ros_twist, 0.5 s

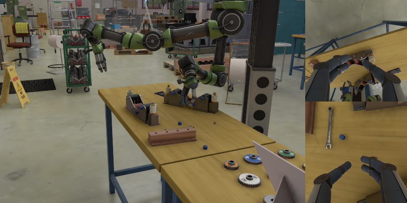R 273 170 84, 12 24 -96, 62 -78 -12, 22, tips 0 -20 145, 12 19 147, -12 19 146. L 740 148 263, -25 1 -97, 9 -100 -3, 31, tips 0 25 146, 12 -23 147, -12 -24 146. Base. Camera 234 1744 595, 14 -94 -30, -99 -15 0

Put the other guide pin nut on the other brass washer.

right_twist: {linear: {x: -0.190, y: 0.091, z: -0.023}, angular: {x: -0.32, y: 0.15, z: -0.03}}
right_gripper: {position: 0.023}
right_thumb: {thumb_x: 0.000, thumb_y: 0.000, thumb_z: 0.000}
right_index: {index_x: 0.000, index_y: 0.000, index_z: 0.000}
right_middle: {middle_x: 0.000, middle_y: 0.000, middle_z: 0.000}
left_twist: {linear: {x: 0.015, y: 0.220, z: 0.029}, angular: {x: -0.01, y: -0.05, z: 0.35}}
left_gripper: {position: 0.031}
left_thumb: {thumb_x: 0.000, thumb_y: 0.000, thumb_z: 0.000}
left_index: {index_x: 0.000, index_y: 0.000, index_z: 0.000}
left_middle: {middle_x: 0.000, middle_y: 0.000, middle_z: 0.000}
cmd_vel: {linear: {x: 0.000, y: 0.000}, angular: {z: 0.000}}
